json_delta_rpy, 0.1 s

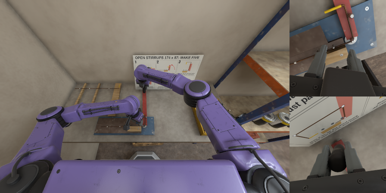R 640 -2 80, 26 -9 -96, -32 -95 0, 30. L 347 42 77, -3 -11 -99, -51 -86 11, 44. Base. Head 0 55. Camera 122 -6 682, 57 0 -82, 0 -100 0

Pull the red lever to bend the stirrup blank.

{"right": {"position": {"x": -3.0, "y": -21.5, "z": 0.0}, "rotation": {"roll": 0.6, "pitch": 0.5, "yaw": -2.9}, "grip": 0.28}, "left": {"position": {"x": 1.2, "y": -4.3, "z": -0.1}, "rotation": {"roll": -0.3, "pitch": 0.3, "yaw": 3.0}}, "base": {"forward": 0.1, "left": 0.0, "turn_left": 0.1}}
